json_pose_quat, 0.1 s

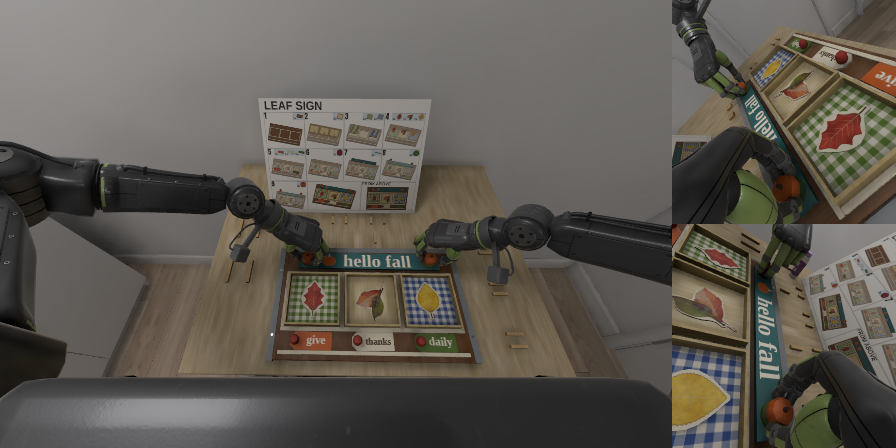R 370 -232 845, -1 0 -100, 50 87 0, 22, tips 15 28 124, 24 65 125, 6 66 125, -10 42 56, -22 42 51. L 372 70 845, 2 0 -100, 14 99 1, 22, tips 16 -29 124, 24 -64 125, 6 -67 124, -10 -43 56, -22 -42 51. Base. Head 0 56. Camera 93 -1 1405, 56 0 -83, 0 -100 0
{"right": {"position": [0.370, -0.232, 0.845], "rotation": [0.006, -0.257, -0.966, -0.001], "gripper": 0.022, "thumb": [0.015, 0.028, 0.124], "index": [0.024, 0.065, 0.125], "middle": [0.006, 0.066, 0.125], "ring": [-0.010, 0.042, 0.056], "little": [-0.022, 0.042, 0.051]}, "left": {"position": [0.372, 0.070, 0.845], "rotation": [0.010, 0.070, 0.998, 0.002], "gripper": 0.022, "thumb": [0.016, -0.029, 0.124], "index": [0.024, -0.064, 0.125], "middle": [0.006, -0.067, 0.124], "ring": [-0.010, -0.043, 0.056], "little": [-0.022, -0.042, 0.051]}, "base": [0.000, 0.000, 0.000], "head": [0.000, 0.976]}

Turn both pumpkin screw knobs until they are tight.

{"right": {"rotation": [0.006, -0.365, -0.931, -0.002], "gripper": 0.007, "thumb": [0.020, 0.057, 0.113], "index": [0.021, 0.048, 0.119], "middle": [0.006, 0.051, 0.119], "ring": [-0.011, 0.042, 0.056], "little": [-0.021, 0.041, 0.052]}, "left": {"position": [0.374, 0.071, 0.845], "rotation": [0.009, 0.174, 0.985, 0.006], "gripper": 0.007, "thumb": [0.016, -0.056, 0.113], "index": [0.022, -0.050, 0.120], "middle": [0.006, -0.053, 0.120], "ring": [-0.010, -0.044, 0.055], "little": [-0.021, -0.041, 0.052]}, "head": [0.002, 0.977]}
